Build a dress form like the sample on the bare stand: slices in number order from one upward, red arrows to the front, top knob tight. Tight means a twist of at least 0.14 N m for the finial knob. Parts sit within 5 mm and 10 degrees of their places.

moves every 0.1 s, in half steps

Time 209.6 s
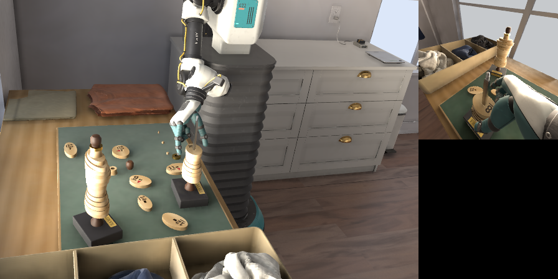C529 R503661529531587462422500437057t515498624i516596626m506544568r490541559l478540554e500653637

R450504548518482517500t500499500i500501500m500500506r500501505l501499504
R445548537522476522500i500499500r500499505l501499504
R433576522523470526500m500500503r500499505l500501503
R421578509522468529500l500500502
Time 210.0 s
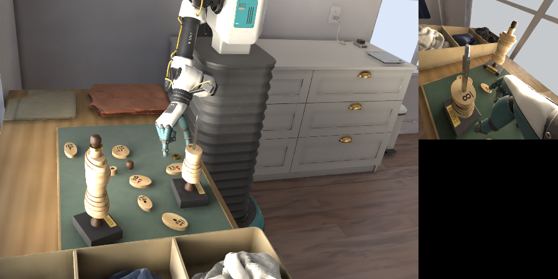C529 R490670537521596481435500424059t515497624i515597626m506544574r490540565l479539559e489654640

R411574504519466527500
R409570505517464526500
R410564506514464525500
R415560509512466523500
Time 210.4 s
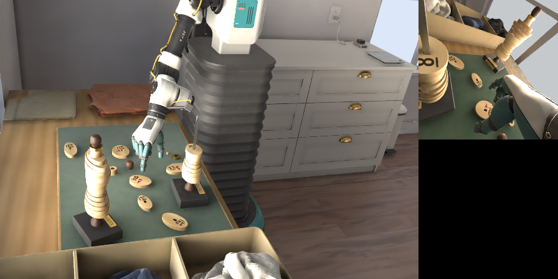C529 R471684539507600497455500411059t515497624i515597626m506544574r490540566l479539560e474651642

R435552508506474519500
R458544507504484511500
R483524506
hold
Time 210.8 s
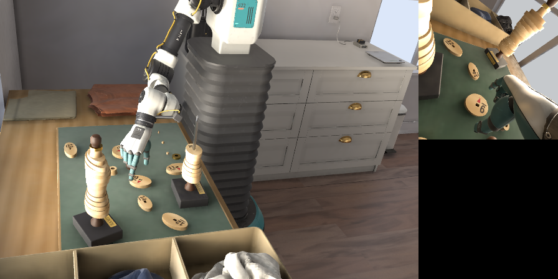C529 R463692541500600500464501407059t515497624i515597626m506544574r490540566l479539560e469650644

R501498502498500501500
hold
hold
hold
R506506498t500505500i500496500
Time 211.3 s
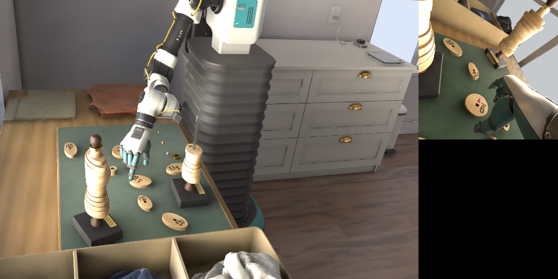C529 R463692541500600500465500406059t515497624i515597626m506544574r490540566l479539560e469650644

R510518497500498500500
R511528496t500505500i500496500
R508530498t500505500i500496500
R506526498t500505500i500496500
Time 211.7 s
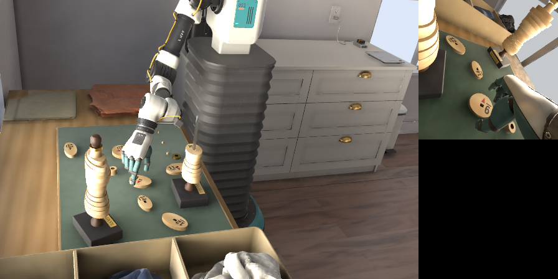C529 R464697540500600500465500406050t515502624i515592626m506544574r490540566l479539560e472651644

R504520499t500505500i500496500
R503512501t500505500i500496500
R503506501t500505500i500496500
R501502502t500504500i500496500
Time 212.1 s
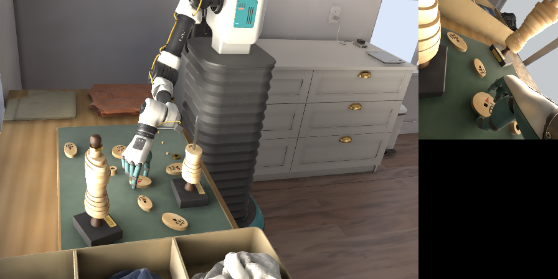C529 R464701539500600500465500406042t515509624i515586626m506544574r490540566l479539560e473651643

Rt500504500i500496500
Rt500504500i500496500
Rt500504500i500496500
Ri500496500
